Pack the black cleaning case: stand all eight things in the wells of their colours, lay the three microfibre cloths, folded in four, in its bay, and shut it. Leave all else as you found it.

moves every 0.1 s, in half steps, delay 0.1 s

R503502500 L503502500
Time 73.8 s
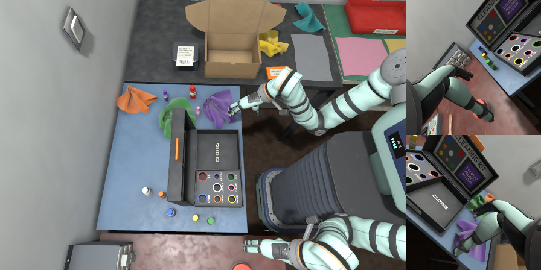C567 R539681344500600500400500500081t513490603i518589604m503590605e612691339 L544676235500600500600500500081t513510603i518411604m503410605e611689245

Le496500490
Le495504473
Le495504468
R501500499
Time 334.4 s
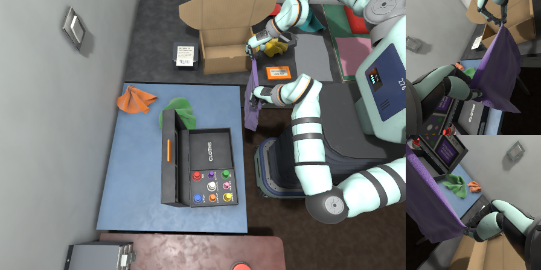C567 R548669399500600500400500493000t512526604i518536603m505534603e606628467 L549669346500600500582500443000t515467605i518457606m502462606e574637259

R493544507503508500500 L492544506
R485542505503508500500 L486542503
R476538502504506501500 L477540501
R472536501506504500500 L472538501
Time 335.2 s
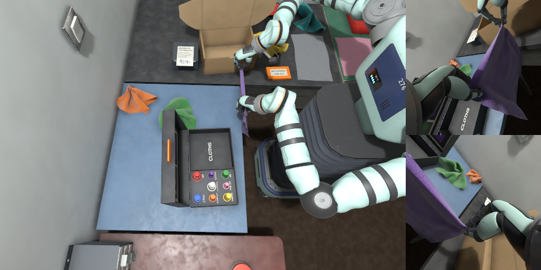C567 R539686401501600504400501503000t512527604i518536603m505534603e602640462 L539686349501600500582499443000t515467605i518458606m502462606e576648263

R467528499506504503500 L466530498
R467524499504502501500 L466526498
R466518498 L467520496
R466512498 L467514496501498501500
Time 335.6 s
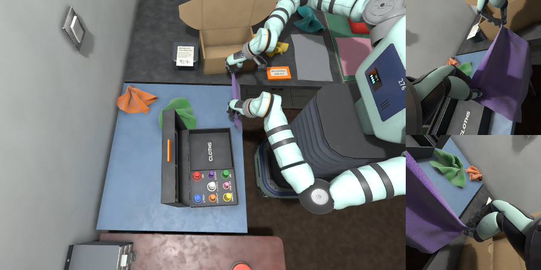C567 R532692401501600508400500505000t512527604i518536603m505534603e598645457 L532692349501600500582499443000t515467605i518458606m502462606e576650266

R467508499 L467510499501496501500
R467506499 L467508499
R467504499 L466506498500498503500
R467504499501502501500 L466504498500496503500
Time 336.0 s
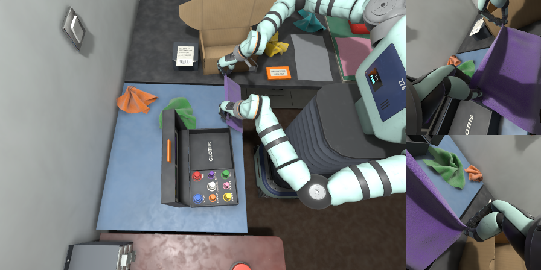C567 R523695401501600509400500504000t512527604i518536603m505534603e595647454 L524695349501600500583500445000t515467605i518458606m502462606e576650269

R467504499 L466504498500496500500
R467504499 L467506496500496500500
R467506499 L469506498
R467504499 L467504499500498503500
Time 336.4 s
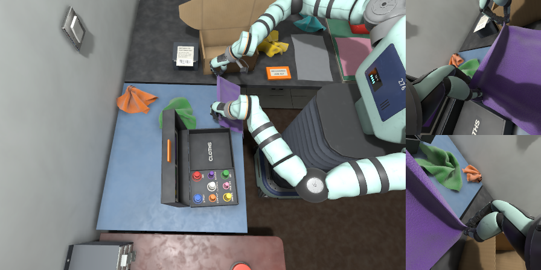C567 R515696401501600509400500505000t512527604i518536603m505534603e591647449 L516696349501600500585499447000t515467605i518458606m502462606e574649273

R469504501 L467504499501496501500
R469504501 L469506498
R472504498 L472506498499498501500
R476504499 L476504496499498501500
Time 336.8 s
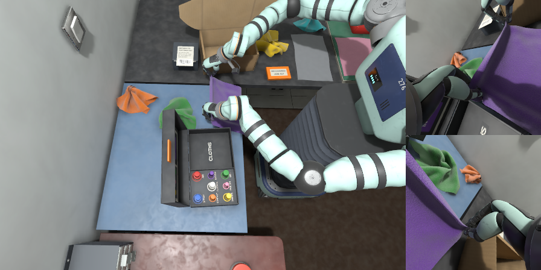C567 R508697401501600509400500505000t512527604i518536603m505534603e587648445 L508697349501600500586500449000t515467605i518458606m502462606e574648278

R484502499 L484502499501498501500
R493500499 L492502500
hold
R501500499
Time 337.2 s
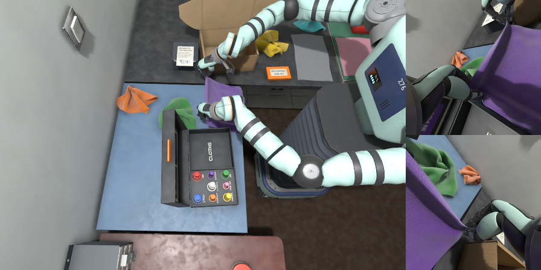C567 R504697401501600509400500505000t512527604i518536603m505534603e585648442 L504697349500600500587500450000t515467605i518458606m502462606e573648281

L503500497
hold
hold
hold
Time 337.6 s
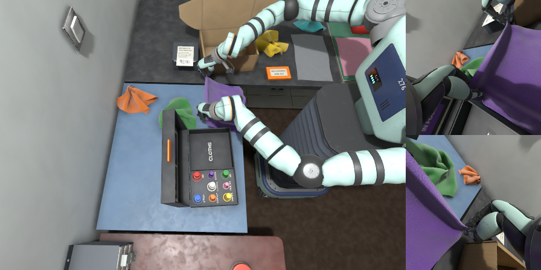C567 R503697401500600509400500505000t512527604i518536603m505534603e585648442 L504697349500600500587500450000t515467605i518458606m502462606e573648281

hold
hold
R500502500 L500500497
R496502502 L499500499
R490500499 L496500499
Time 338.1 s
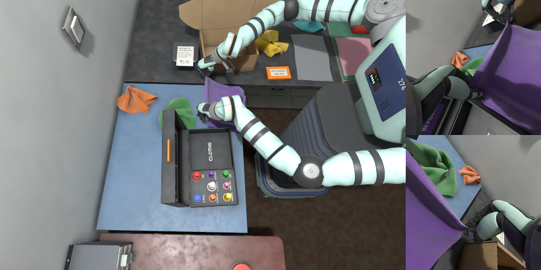C567 R503697401500600509400500505000t512527604i518536603m505534603e585648442 L503697349500600500587500450000t515467605i518458606m502462606e573647282

R486500497 L493500499
R482500499 L489500497
R480500500 L489500497
R482500499 L490500499
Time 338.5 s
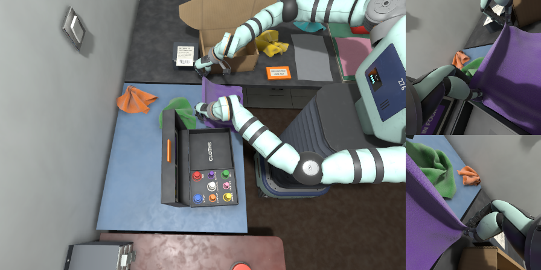C567 R500697401501600509400500505000t512527604i518536603m505534603e583648439 L501697349500600500587500450000t515467605i518458606m502462606e573647284

R487498499 L494500497
R506496500 L508496497
R527496498 L523494497
R537494499 L531494496
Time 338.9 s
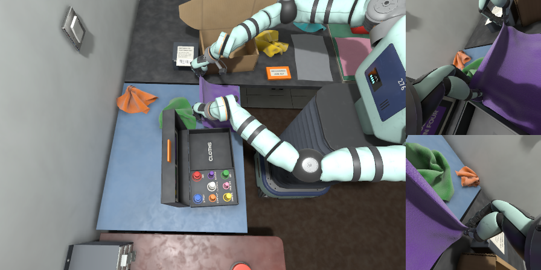C567 R497697401501600509400500505000t512527604i518536603m505534603e582647438 L500697349500600500587500450000t515467605i518458606m502462606e573646284

R540492499 L534494496
R541494498e512492525 L534494496
R540496496 L531494496
R538496498500500500500 L531496496500498500500
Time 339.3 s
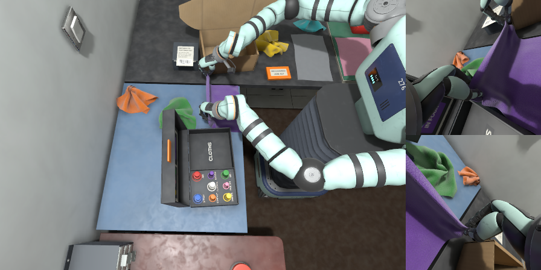C567 R505695401500600509400499505000t512527604i518536603m505534603e586647444 L507695348500600500587500450000t515467605i518458606m502462606e573648278

R538496498500500503500 L534498496501498501500
R541504498503500506500 L535504495503496506500
R542508496504500510500 L535508495504494510500
R542510496504500510500 L535510495506494508500
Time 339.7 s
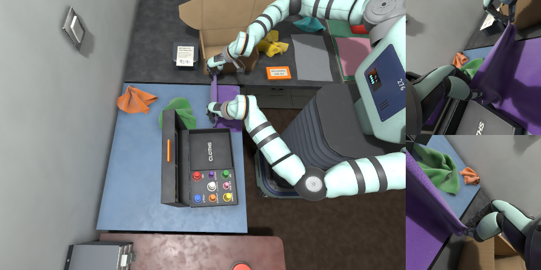C567 R512695400498600510400497505000t512527604i518536603m505534603e590647449 L512695348498600501587502451000t515467605i518458606m502462606e575650273

R540510496504500510500 L534510496506494508500e512514479
R534510496506500508500 L530510495504494507500
R531508496504500507500 L524510495504494507500
R523506497 L517508497
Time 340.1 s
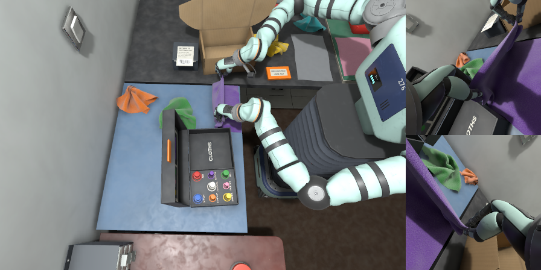C567 R521697400490599513401489505000t512527604i518536603m505533603e595650452 L519696348491599505589510456000t515467605i518458606m502462606e578655268

R513504498501500501500 L511504497500498503500
R506504500501500501500 L507502498
L504502498
hold
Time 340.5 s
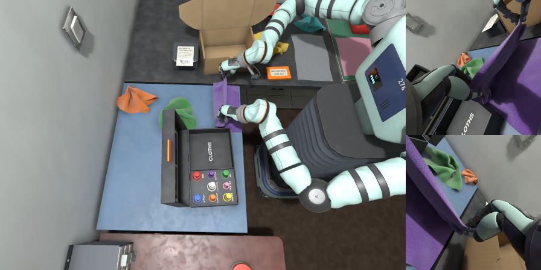C567 R524698400487598514401486505000t512527604i518536603m505533603e597651453 L523698347487599505590514459000t515467605i518458606m502462606e579657267

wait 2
R506502497501500501500 L506502497501500501500
R510506498502500504500 L508506497503500503500
R514512497503500506500 L515512495504500507500
R517514497503502508500 L521516495504500510500
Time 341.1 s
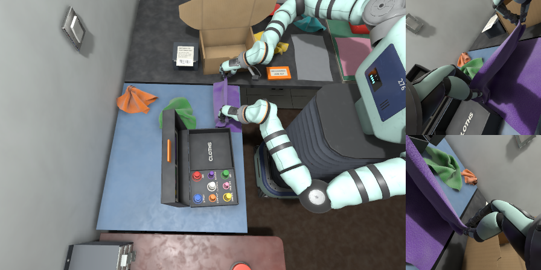C567 R525698399486598515401485505000t512527604i518536603m505533603e597652453 L523698347486599506590515459000t515467605i518458606m502462606e580658266

R523518497502502510500 L525518494506502511500
R527522495503502511500 L530520492507500513500
R527522495504502510500 L530522492506500511500
R524522495504502510500 L527522495506500511500
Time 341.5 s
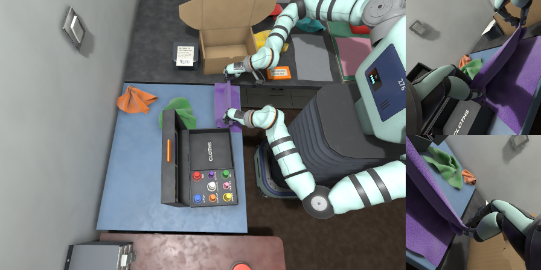C567 R529702399479596517403478506000t512527604i518536603m505533602e601656454 L528702347478597510588524459000t515467605i518458606m502462606e585664262

R523524497504502510500 L524522495506500511500
R520524497504502510500m500497498 L521524495504500510500
R517522497503502508500 L520524497504500510500
R517522497504502507500e507510498 L518522498503500508500
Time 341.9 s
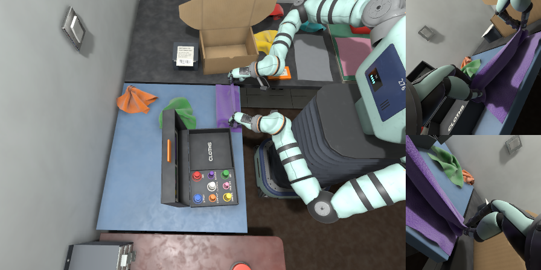C567 R534707398472594520405471507000t512527604i518536603m504533602e604661453 L533706346470594514586533460000t515467605i518458606m502462606e591670260

R517522497504502507500t503523491 L517522497503500508500
R516522498502502507500 L517522497504500507500
R516520498503500506500 L517520497503500506500e511510494
R513516498503500506500 L516516498503500506500
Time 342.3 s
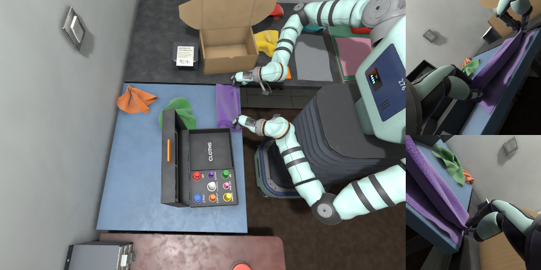C567 R537711398468592522407465508000t513527604i518537604m504532602e607665452 L537711346465592516584539461000t515467605i518458606m502462605e596675259

R508512500 L510512498
R506508500501502501500 L504508498503500503500
hold
R501502499 L503502497
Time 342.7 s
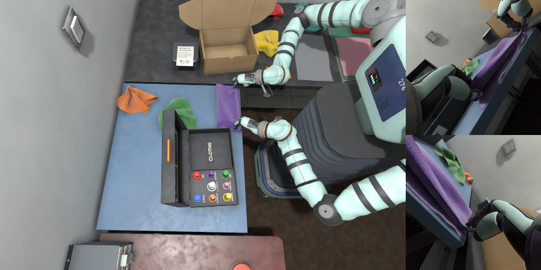C567 R539714398466591524407463508000t513527604i518537604m504532602e608667451 L538714346462591518583542462000t515467605i518458606m502462605e598677258

hold
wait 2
Rt502520492i498489494m500501500 Lt500480492i499512495m502504497
Rt501510497i500502500m499511503 Lt499493496i500501498m501495499
Rt500498500i501516502m499518503 Lt498507499i499487501m501483500
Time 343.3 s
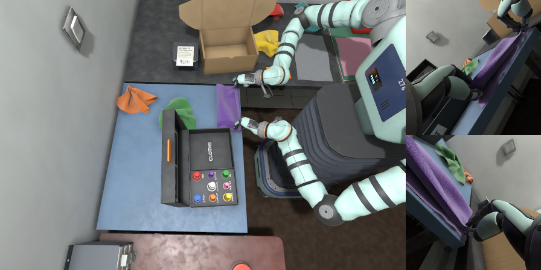C567 R539714398466591524407463508000t513527604i518537604m504533602e608667451 L539714346462591518582542462000t516467605i520458606m503462605e598677258

Rt500493501i501521502m500520503 Lt497513499i497486500m500481500
Rt500490501i499521500m500516501 Lt497515500i498483499m500482500
Rt500492501i499512500m500511501 Lt499510500i499491499m500491500
Rt500497500i499504500 Lt500504500i500496500m500497500
